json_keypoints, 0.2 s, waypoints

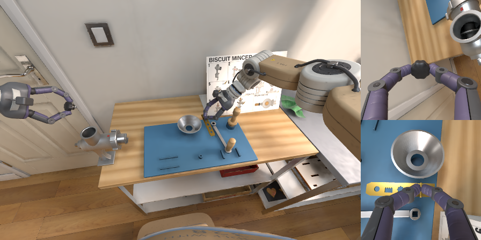R 529 -201 89, 1 59 -81, 99 10 9, 0, tips 0 -7 145, 0 6 146. L 498 300 255, 49 -50 -72, -74 20 -64, 23, tips 0 19 145, 0 -20 146. Base. Head -9 49. Camera 101 -10 581, 65 -11 -75, -16 -99 0
{"right": {"points": [527.2, -271.8, 185.8, 519.0, -202.4, 87.7, 538.8, -200.3, 89.5], "thumb": [0.0, -6.7, 145.2], "index": [0.0, 6.4, 145.9]}, "left": {"points": [439.1, 359.3, 340.6, 481.7, 303.9, 240.7, 513.7, 295.5, 268.3], "thumb": [0.0, 19.4, 145.1], "index": [0.0, -20.2, 145.7]}, "base": [0.0, 0.0, 0.000], "head": [-0.159, 0.849]}

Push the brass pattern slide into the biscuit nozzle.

{"right": {"points": [499.5, -266.4, 197.4, 488.4, -184.4, 109.9, 506.3, -177.8, 116.1], "thumb": [0.0, 17.0, 131.2], "index": [0.0, -26.6, 123.9]}, "left": {"points": [438.6, 358.3, 341.1, 486.9, 301.4, 246.1, 507.6, 295.9, 264.0], "thumb": [0.0, -4.4, 133.7], "index": [0.0, 15.3, 127.3]}, "base": [0.0, -0.2, 0.000], "head": [-0.156, 0.849]}
